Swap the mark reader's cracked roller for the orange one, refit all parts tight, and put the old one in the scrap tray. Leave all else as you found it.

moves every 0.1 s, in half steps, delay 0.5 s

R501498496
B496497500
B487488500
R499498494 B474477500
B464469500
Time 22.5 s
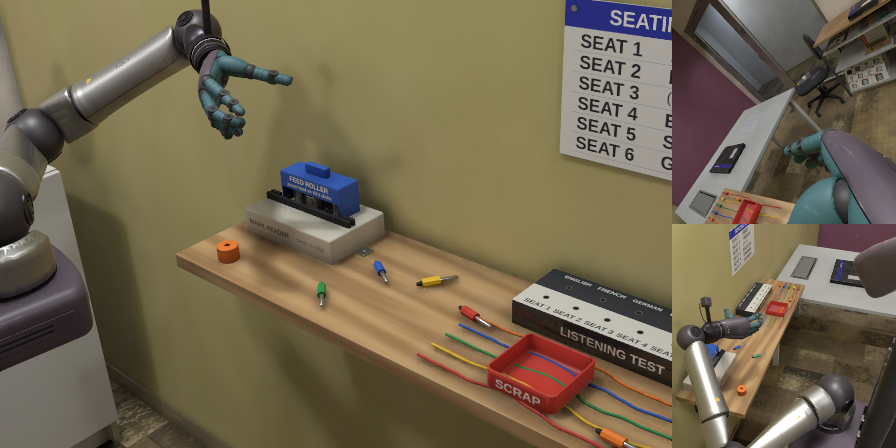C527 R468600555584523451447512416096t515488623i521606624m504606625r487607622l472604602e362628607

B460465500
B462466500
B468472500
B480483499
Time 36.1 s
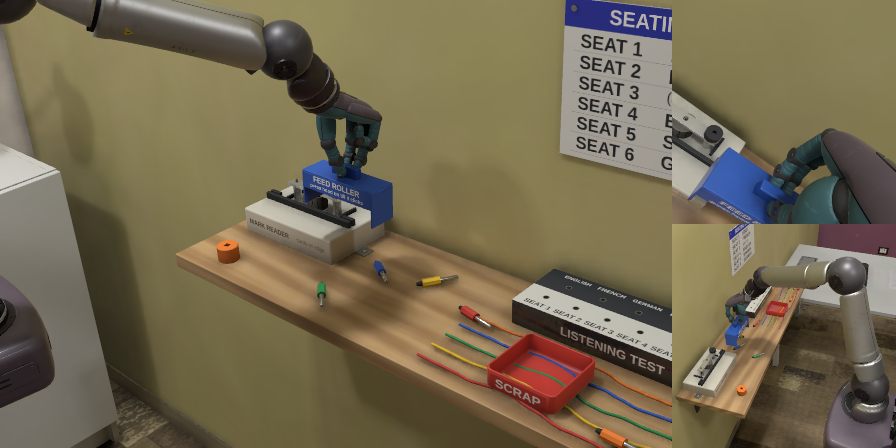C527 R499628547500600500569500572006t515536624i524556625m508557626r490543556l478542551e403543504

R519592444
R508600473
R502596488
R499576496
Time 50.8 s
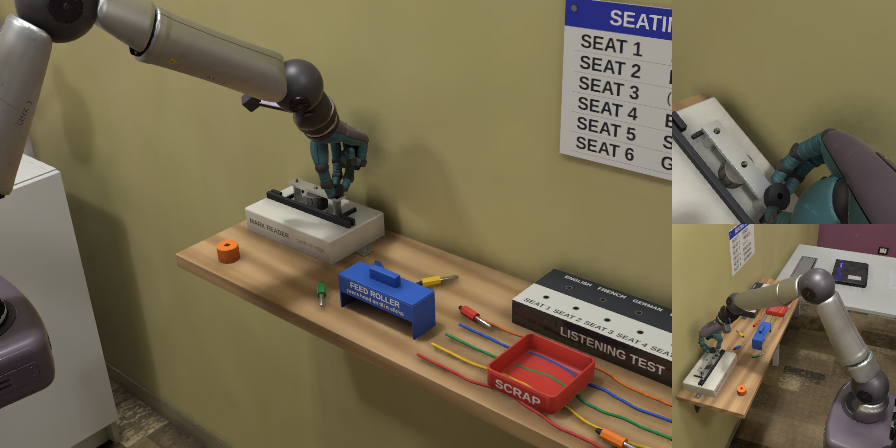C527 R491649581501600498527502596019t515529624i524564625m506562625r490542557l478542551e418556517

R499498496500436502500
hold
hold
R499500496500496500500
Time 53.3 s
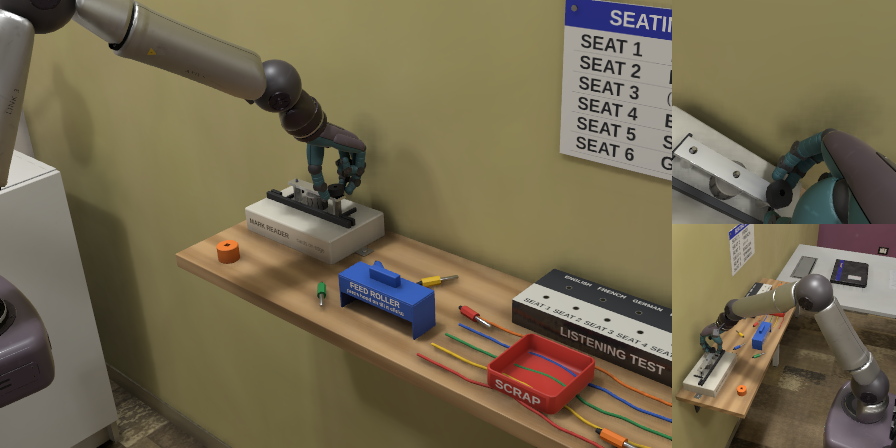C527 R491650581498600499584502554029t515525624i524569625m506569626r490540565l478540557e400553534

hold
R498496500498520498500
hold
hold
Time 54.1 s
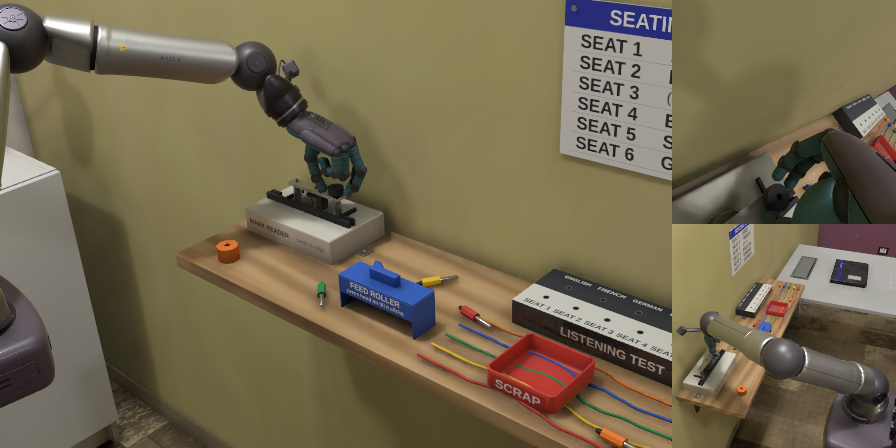C527 R491649581500600500597500475029t515525624i524569625m506569626r490541566l478540559e380575563

Rt500499500i500494500m500494500
Ri500499500
Rt501502500i499498499m500499499
Rt501509498i499496498m500497497r500500499l501500499
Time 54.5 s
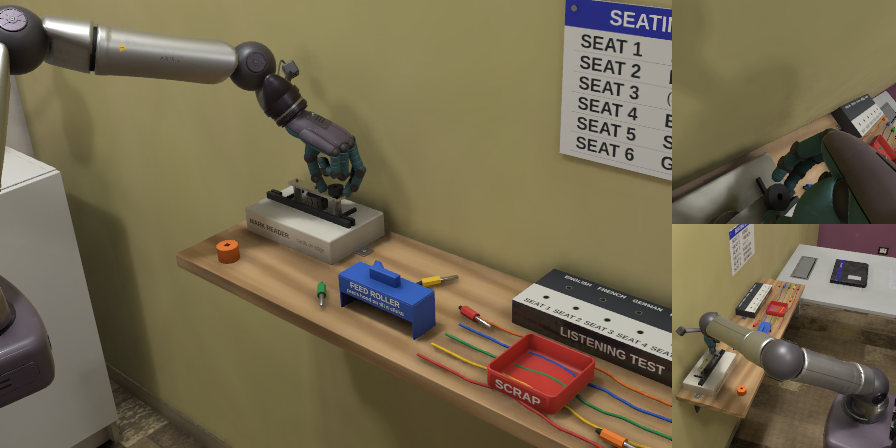C527 R491649582501600500597499475023t515527624i524565626m506566626r490541566l478540559e380575563

Rt501512497i499494498m500496497r500500497l501500497
R500498498500496500500t501510498m500495498
R500498498500482500500r500500497l500500498
R500498498500462500500t501508498r500500497l500500498
R501500496500436502500l500500498
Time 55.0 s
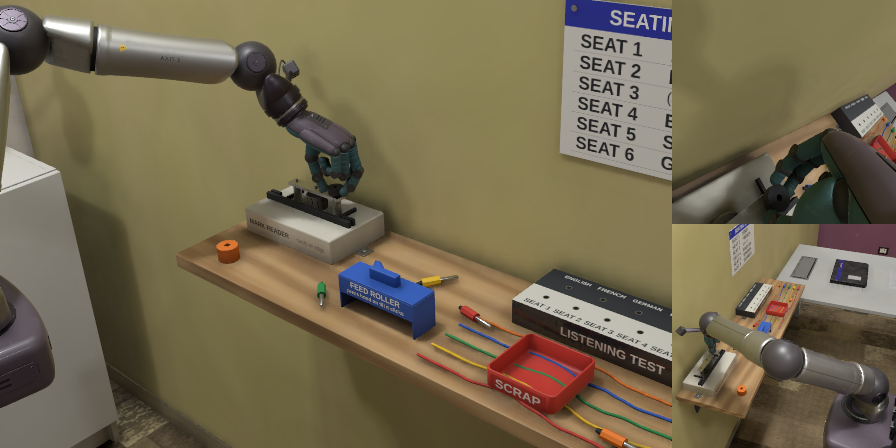C527 R491649582501600500597499475021t515527624i524563626m506563626r490541566l478540559e380575563

R501500496500416502500r500500497l501501498e554408408
R498502498500402502500
R498502498502396500500t500510498r500501497l500501498
R496500497502392498500t500512497i499493498l500500498
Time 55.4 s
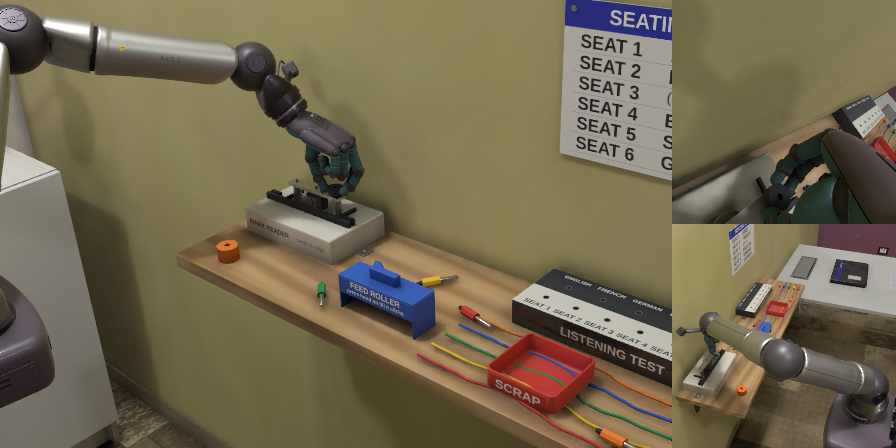C527 R491649582500600500598499480019t515528624i524563625m506562625r490540562l479540556e381572562

R496498497502390498500t500513496i499492498m500495498l500500498
R498498498500388498500r499501498l500501498
R498498498502378500500e616510386
R498498498502368500500t500512497r499501499
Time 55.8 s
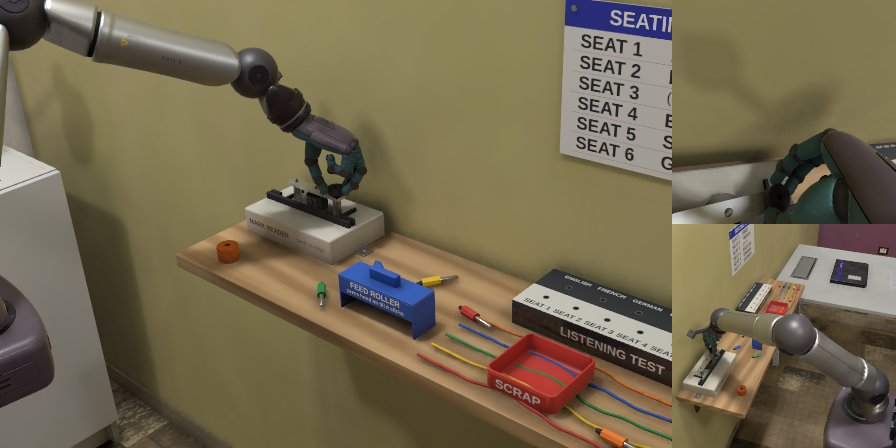C527 R491649581499600499597501524019t516528624i524563625m506562625r490540559l479541554e391558545

R498498498504360501500
R498498498504356501500
R498498498504356503500
R499498496502360502500
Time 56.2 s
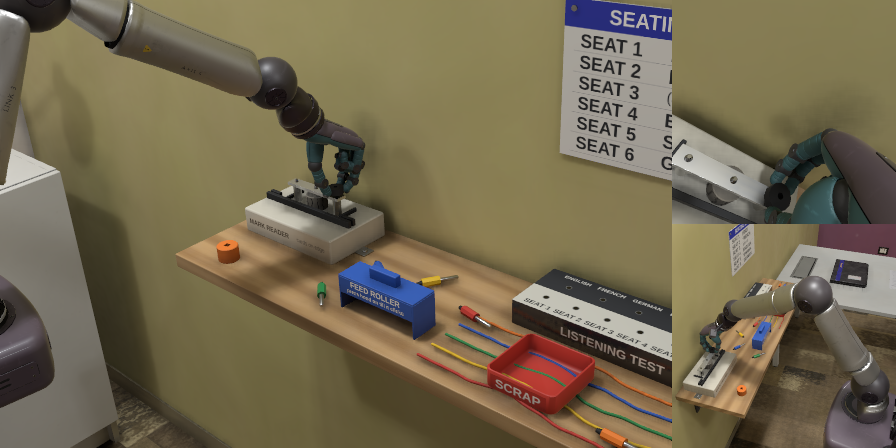C527 R491649582500600498567501574018t515529624i525563625m506562625r490542556l479541551e409552523

R501500496502378502500t500515496i498494498m500496499r500501500
R501500494500400502500
R501500494500436502500
R499500496
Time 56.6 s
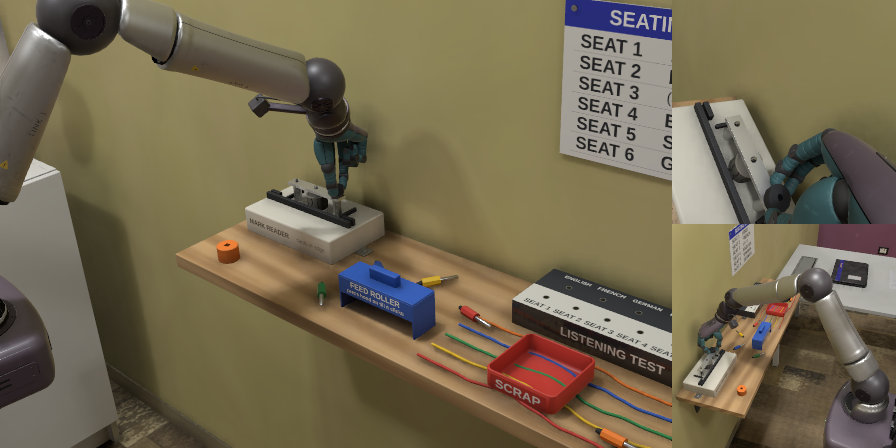C527 R491649582501600499498501600019t515528624i524562625m506561624r490542556l478542551e427562515

hold
hold
hold
Rt500510497
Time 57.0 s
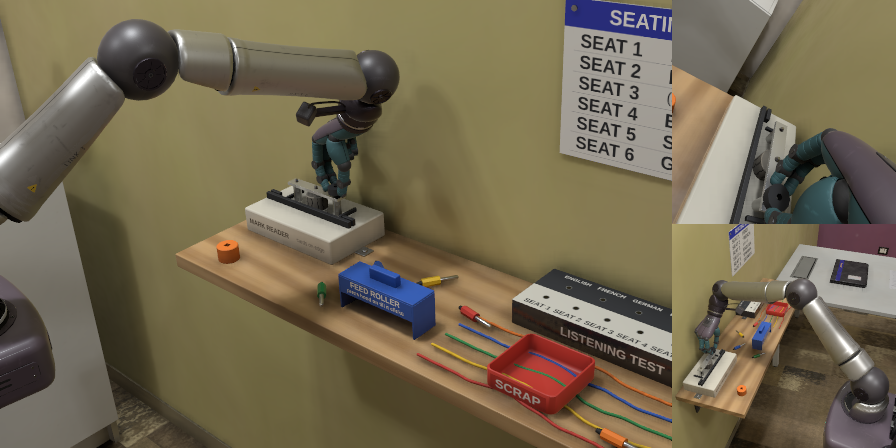C527 R491649582500600500438500578019t515529624i524563625m506562625r490543556l478542551e438577519

Rt500508498i499494498m500496499
hold
R498500500
hold
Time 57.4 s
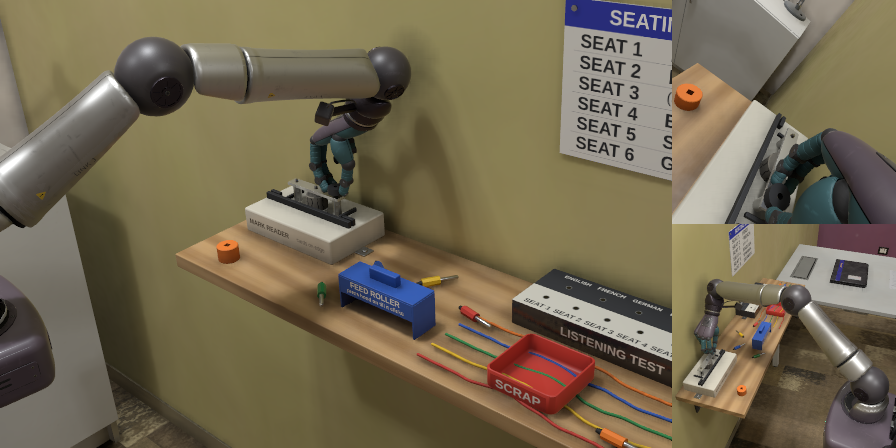C527 R491649581500600500431500572019t514529624i524563625m506562625r490543556l478542551e439579519

hold
R498500500500502500500t500504499i500497499m500498499
R498500500500510500500t500501500i500501500m500501500
R498500498500534500500t500498500i500502500m500503500
R498500498500562500500t500496500i500504500m500505500e464438479
R498498498500596498500i500504500
R498498498500622498500
R499496496500640498500t501500500i500502500m500503500r500499502l500499501
R499498496500646498500l500498504
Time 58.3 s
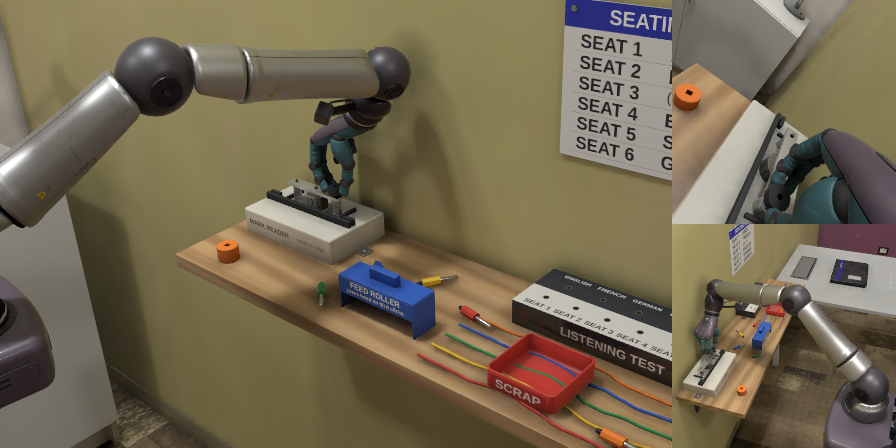C527 R491649582500600500433500574021t515527624i524564625m506563625r490543556l478542551e438578519

R499498496500646498500r500498506l500499503
R499498496500642498500r500499504l501499505
R499498496502634498500e378468597
R498496498503624496500r500500502l500500503
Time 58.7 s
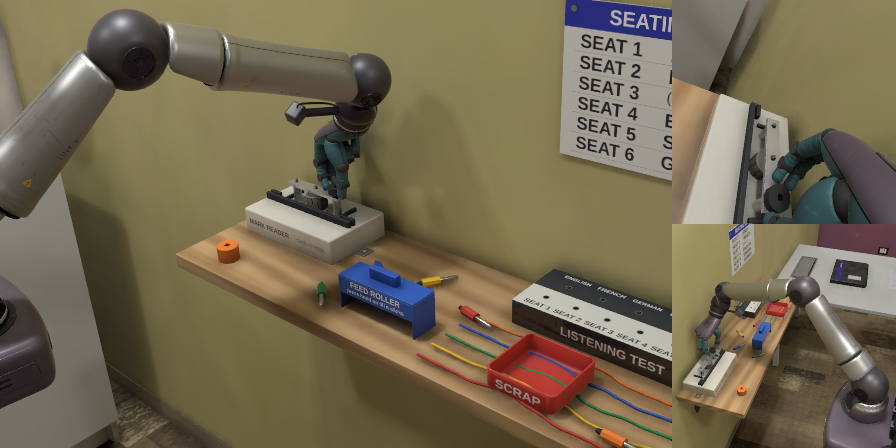C527 R491649582500600499478501597029t514524624i524568625m506567625r490543556l478542551e428563515

R500494500501618496500r500500502l500500502
R500492500501616496500r500500502
R502490502499618496500r500500502l500500501
R499488504499614496500r500500502l500500501
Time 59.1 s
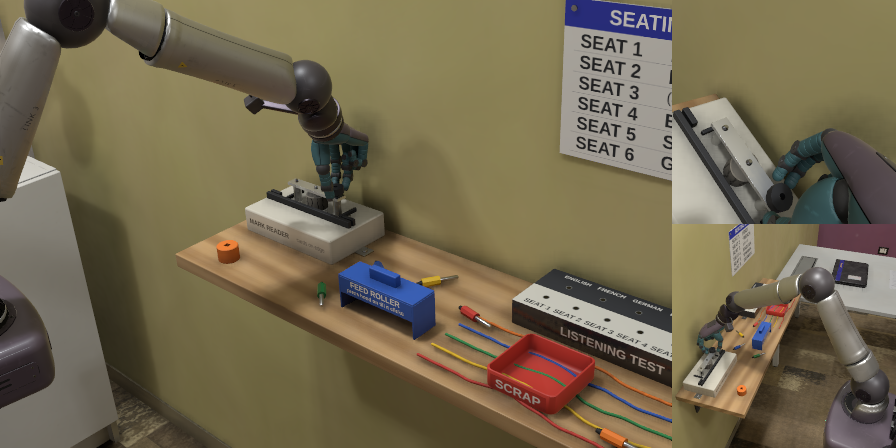C527 R491650581499600498554502584030t515524624i524569625m506570625r490541561l478540556e410552522

R499486506499606494500
R497488504499580494500
R498492502499550496500l501499501
hold
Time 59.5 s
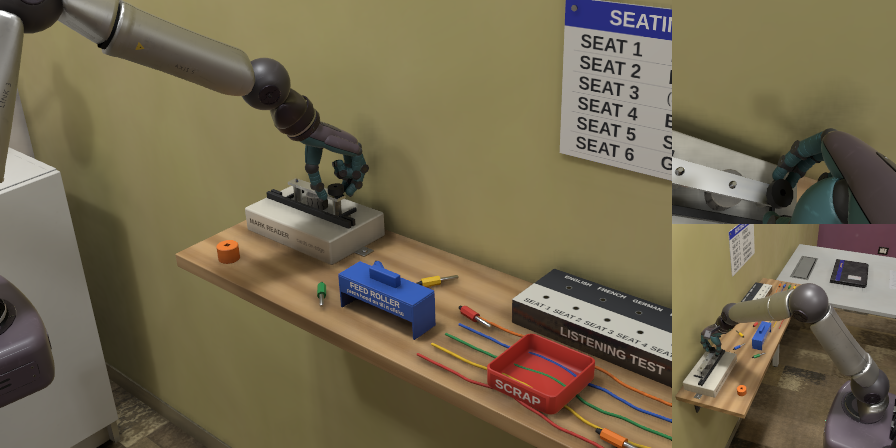C527 R491650581498600500594502534030t515524624i524569625m506570625r490541564l478540558e391558546

hold
hold
hold
Rt500504500i500496500m500495500
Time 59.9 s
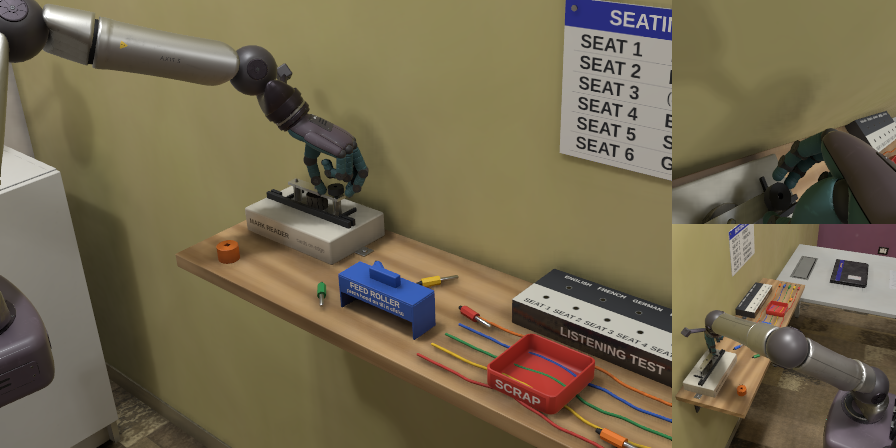C527 R491649582500600501598500481030t515524624i524569625m506570625r490541565l478540559e380573562

hold
Rt500504500i500496500m500495500
Rt500504500i500496500m500495500
Rt500499500i500496500m500499500
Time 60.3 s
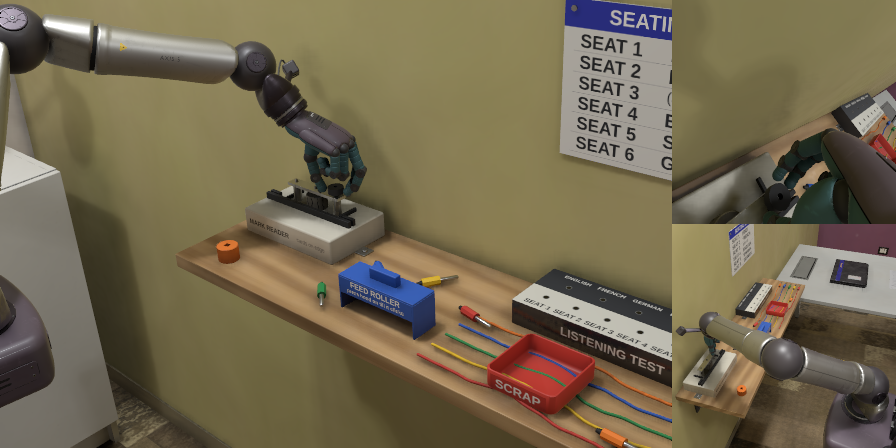C527 R491649582500600500597500475030t515524624i524569625m506570625r490541566l479539560e380575563

Rt499500500i499500500m500499500
Rt500506498i499498499m500497498l500500499
Rt501512497i499496499m500494498r500500497l500500497
R500500498500496500500t501515496i499494498m500493497l501500497
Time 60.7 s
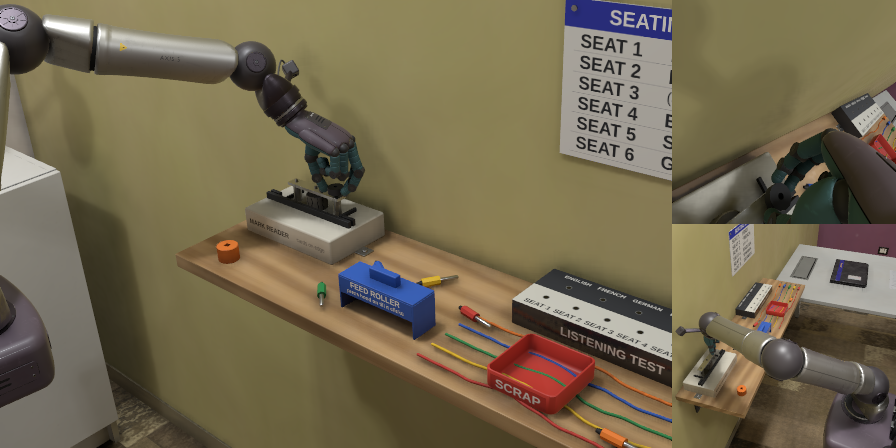C527 R491649582500600500597500475021t515528624i524564625m506564626r490541566l479539560e380575563

R500498498500482500500m500493497r500500497
R501500496500464500500t501511497r500500497l501501497
R501500496500440502500t500509498i500496499m500495498
R501500496500418502500r500500497l500500498
R499502496500404500500t500510497r500501497l500500498
R498502498502396500500t500512497m499494498l500500498e600408356
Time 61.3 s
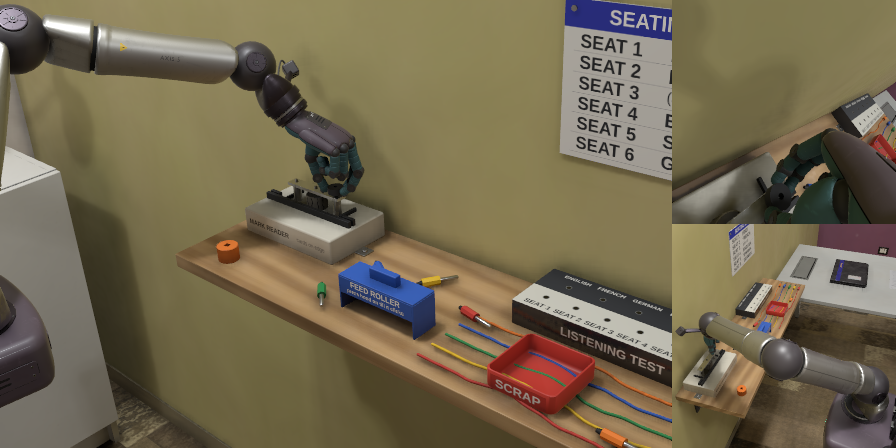C527 R491649582500600500597500476019t515529624i523563625m506564625r490541563l479539557e380574563

R498500498502392498500t500514496i499495499r500501497l500501498
R498500498500390498500
R498498498502388498500r500501498l500501499
R500498498502380498500i499494498l500501499e619508380
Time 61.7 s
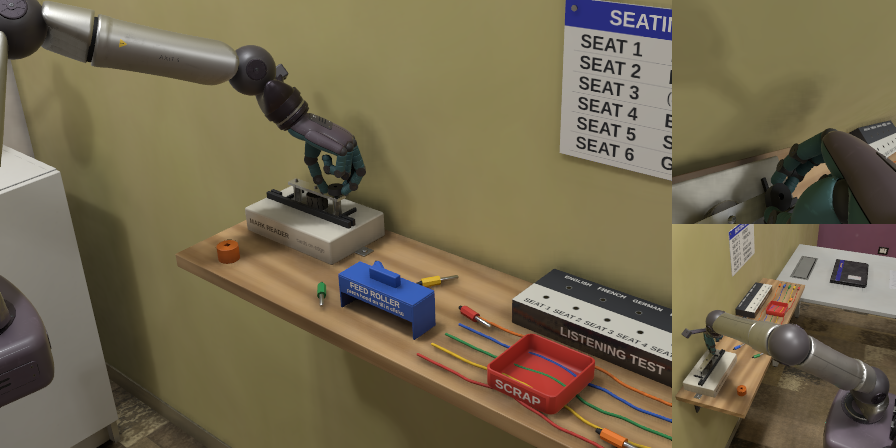C527 R491649582499600499600501509019t516529624i524563625m507563625r490541560l479539554e387561551

R500498498502370500500
R500498498504360501500
R500498498504356503500
R500498498504356503500
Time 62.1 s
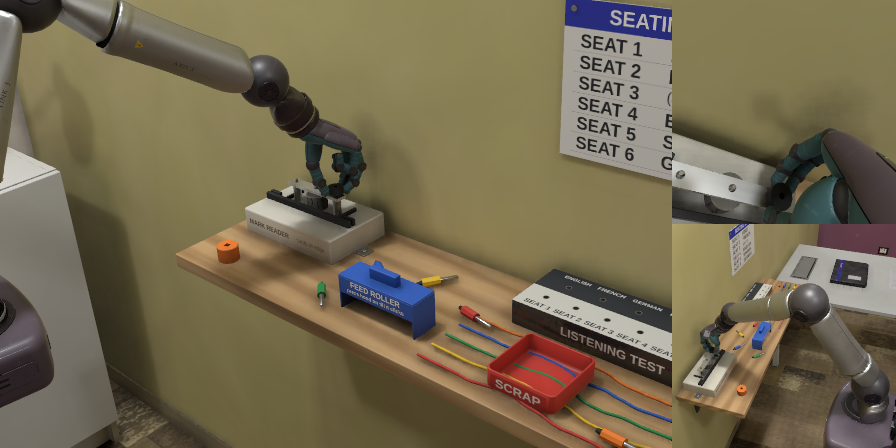C527 R491649582499600499579501562019t516529624i523563625m506563625r490542557l478540552e405552528

R500498498504358503500
R500500498502374502500
R500500498502396502500t498515496i500496499r499501500l500501500
R498500498500432502500
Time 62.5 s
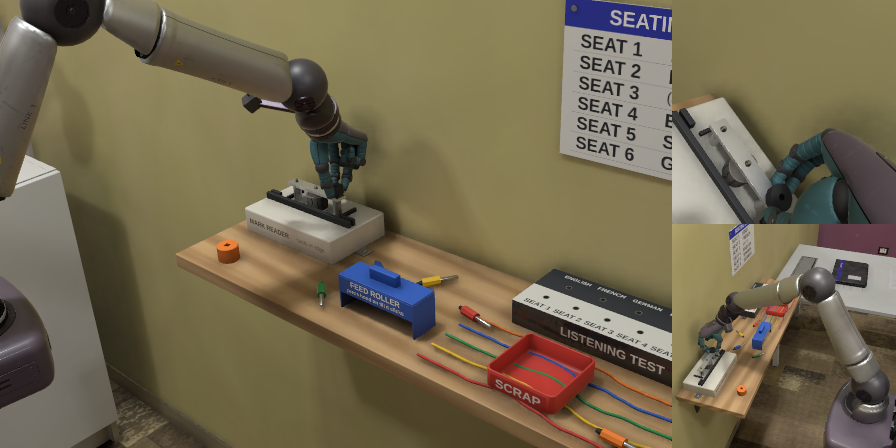C527 R491649582501600498520502598019t516529624i523562625m506562625r490542556l478541551e423558515

R498500498
Rt496514496i499494498
hold
R498500500500498502500
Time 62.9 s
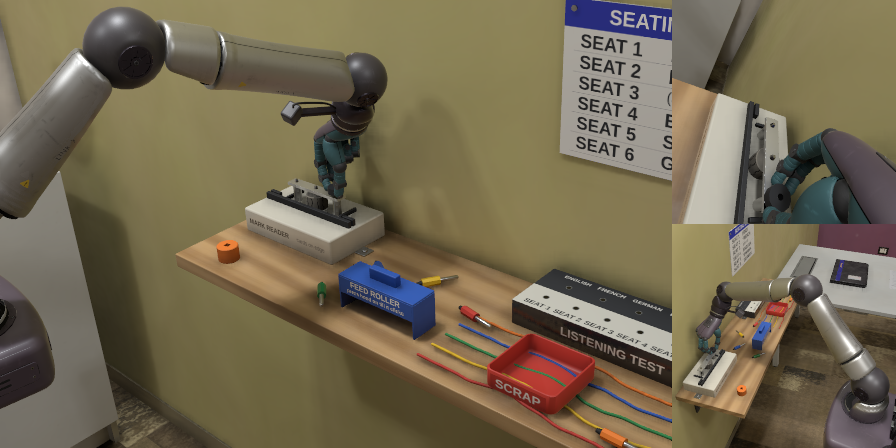C527 R491649582501600500449501586019t517528624i523563625m506562625r490542556l478541551e437574517

hold
hold
hold
R498498500500500500500
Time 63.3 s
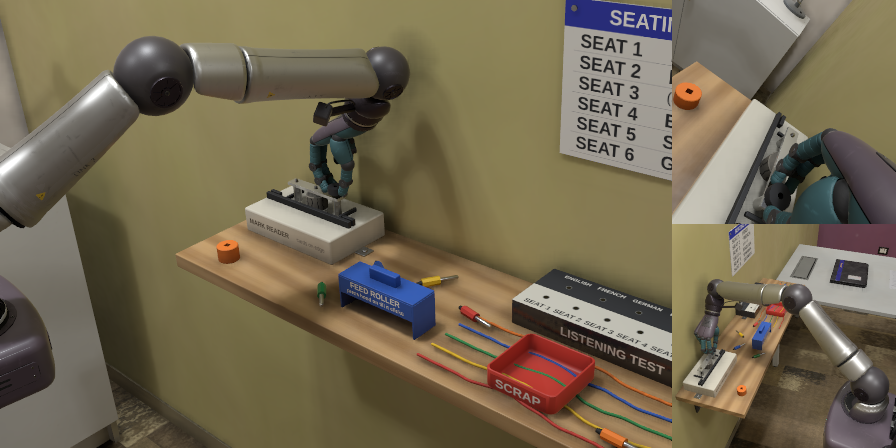C527 R491649581501600500431500572019t516529624i524563625m506563625r489543556l478542551e439579519

hold
hold
hold
R498500500500504500500t498509498i499496499m500496499
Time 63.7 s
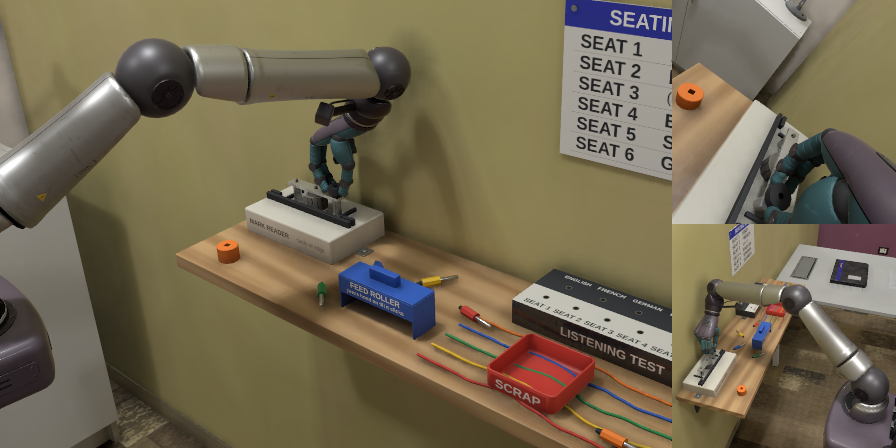C527 R491649581500600500430500572019t516529624i524563625m506563625r489543556l478542551e439579519

R500500502500512500500t500502500i500499500m500499500
R500500502500536500500t500499500i500502500m500502500
R500500502498562502500t500497500i500504500m500504500
R498500500498596502500t499497500i500504500
R496500497500622500500
R497498496500640500500
R497498494500648498500
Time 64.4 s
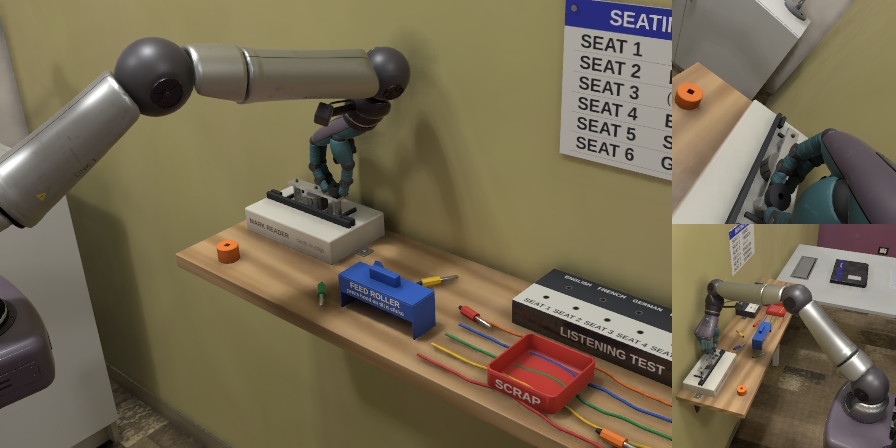C527 R491649581501600501433500574021t516528624i524563625m506563625r489543556l478542551e439577518

R499498496500648498500
R499500496500644498500e380442571
R499498496502634498500i500501500m500502500r500500503l500500502
R499496496502622498500r500500504l501498505
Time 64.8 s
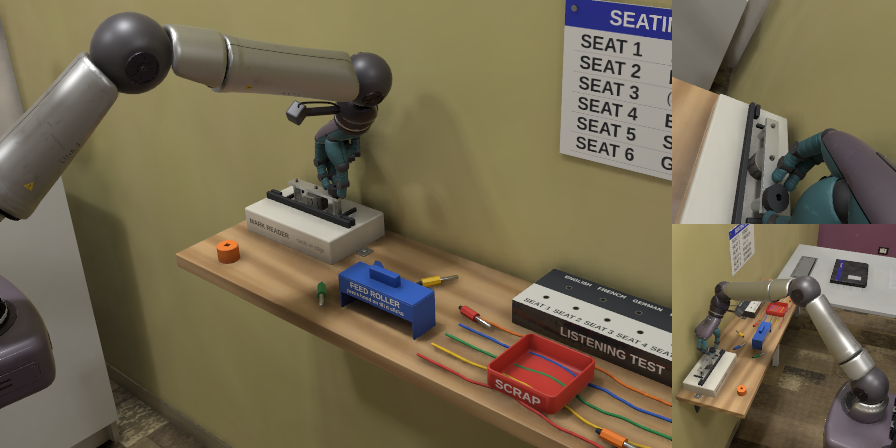C527 R491649582500600499477501597028t515524625i524567625m506567625r489543556l478542551e429563513

R500494498503616496500r500499504l501496504
R502494498501614496500r500498506l501498505
R502492500499618496500r501497504l500500503e372586675
R502490502499614496500i500501500r500498503l500501503e385610666
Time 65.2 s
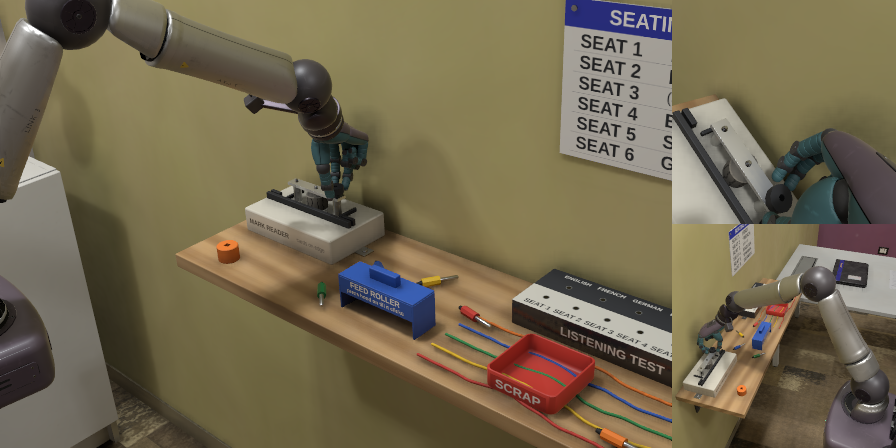C527 R491649582499600498553502585028t515524625i524568625m506567625r489543556l478542551e411552521

R499486504499606494500r500500502l501500502
R497486504499584494500r500500502
R498490502499552496500m501500500
R498496500498526498500
